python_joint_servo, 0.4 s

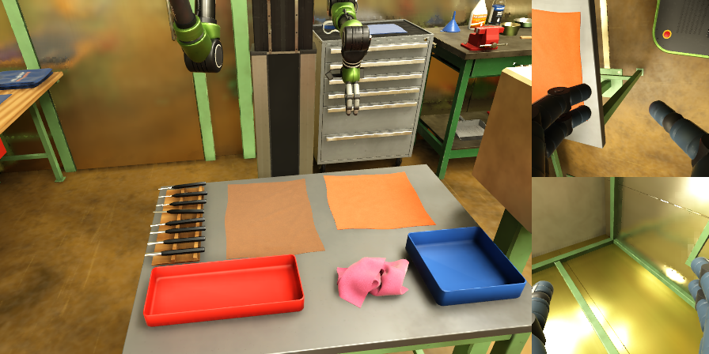R joints 11 15 140 54 24 -25, 328 -380 1722, -54 -43 72, -81 4 -58, 126, tips 0 -75 146, 12 74 147, -12 74 147. L joints 0 -49 137 0 -109 0, 169 222 1019, 32 0 -95, -95 0 -32, 55, tips 0 37 146, 12 -36 147, -12 -36 147. Torso joints 838. Base. Camera 1425 -12 1560, -84 -4 -54, -3 100 -4
right.servo_j([0.188, 0.262, 2.436, 0.942, 0.422, -0.437])
right.gripper.move(0.126)
right.move_thumb(0.000, -0.075, 0.146)
right.move_index(0.012, 0.074, 0.147)
right.move_middle(-0.012, 0.074, 0.147)
left.servo_j([0.007, -0.852, 2.383, -0.007, -1.898, -0.007])
left.gripper.move(0.055)
left.move_thumb(0.000, 0.037, 0.146)
left.move_index(0.012, -0.036, 0.147)
left.move_middle(-0.012, -0.036, 0.147)
torso.move(0.838)
base.move(0.000, 0.000, 0.000)

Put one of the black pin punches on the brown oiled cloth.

right.servo_j([0.293, -0.094, 2.530, 1.388, -0.108, -0.739])
